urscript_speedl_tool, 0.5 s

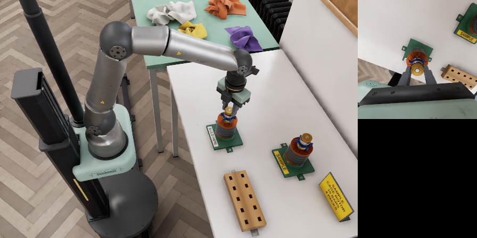R 183 807 671, 0 100 0, 67 0 -75, 32. Base. Camera 976, 0 79 61, 100 0 0

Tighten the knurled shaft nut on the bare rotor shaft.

speedl(in_tool([-0.001, 0.001, 0.000, 0.00, 0.00, -0.07]), a=5)
rq_move(145)
set_base([0.000, 0.000, 0.000])
